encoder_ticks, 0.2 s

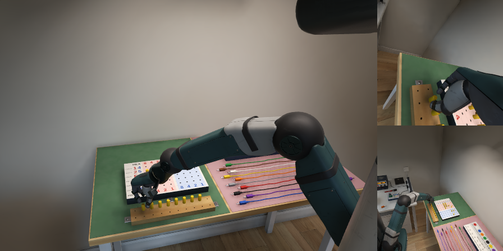R joints -55 31 96 16 0, 407 522 52, 0 0 -100, 57 82 0, 11, tips 15 29 125, 15 65 125, 7 44 74. Torso joints 488. Camera -274 411 692, 89 -5 -45, -4 -100 3
1423,2398,3139,2233,2047,11,15,29,125,15,65,125,7,44,74,488

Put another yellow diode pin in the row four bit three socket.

1422,2403,3142,2225,2047,11,15,29,125,15,65,126,7,44,73,488
